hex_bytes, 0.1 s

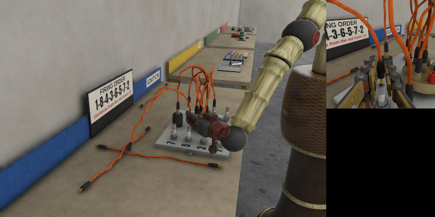R 119 432 998, -37 14 92, 93 -1 37, 13. Base. Camera 572, 0 37 93, 100 -1 0

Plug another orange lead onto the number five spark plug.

7F77F97FF7F07F77F5FFF800800800
